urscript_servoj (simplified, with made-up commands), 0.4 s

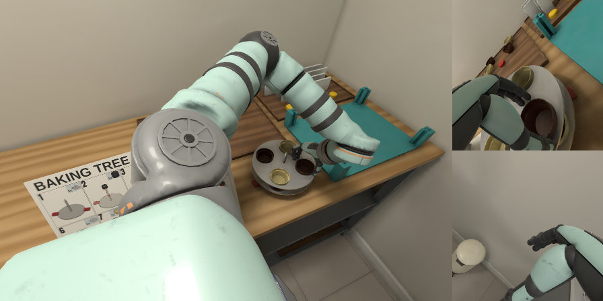R joints 5 90 26 92 -121 99 153, 402 -542 383, 0 0 -100, 100 0 0, 81, tips 13 -10 103, 18 89 104, 3 90 105. L joints 75 65 -97 107 -150 116 -59, 402 347 87, -1 -1 -100, 13 -99 0, 63, tips 13 -1 105, 18 -77 106, 3 -77 105. Torso joints 364. Base. Head 67 48. Camera 36 71 612, 24 61 -75, 92 -39 -3
right: servoj([0.0863, 1.5731, 0.4583, 1.6022, -2.1158, 1.7263, 2.6690])
right: rq_move(0)
right: set_thumb([0.013, -0.010, 0.103])
right: set_index([0.018, 0.089, 0.104])
right: set_middle([0.003, 0.090, 0.105])
left: servoj([1.3018, 1.1280, -1.6946, 1.8669, -2.6162, 2.0239, -1.0302])
left: rq_move(56)
left: set_thumb([0.013, -0.001, 0.105])
left: set_index([0.018, -0.077, 0.106])
left: set_middle([0.003, -0.077, 0.105])
set_torso([0.364])
set_base([0.000, 0.000, 0.0000])
set_head([1.1747, 0.8441])

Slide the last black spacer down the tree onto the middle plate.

right: servoj([0.0854, 1.5728, 0.4596, 1.6024, -2.1161, 1.7267, 2.6686])
left: servoj([1.3261, 1.1464, -1.6965, 1.8873, -2.6072, 2.0397, -1.0429])
left: rq_move(55)
left: set_index([0.018, -0.076, 0.106])
left: set_middle([0.003, -0.076, 0.105])
